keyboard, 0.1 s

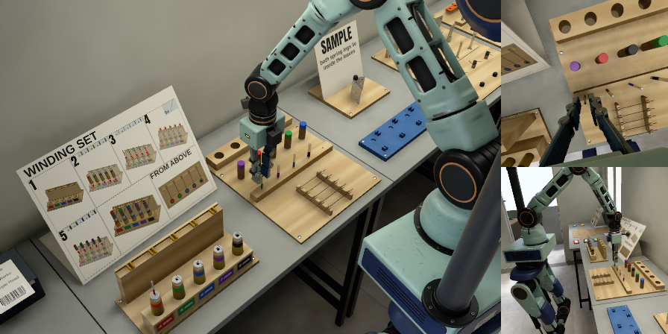R 36 969 974, 0 100 1, 73 -1 68, 20. Base. Camera 1049, 1 70 72, 100 -1 0

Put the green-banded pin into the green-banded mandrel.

> x20
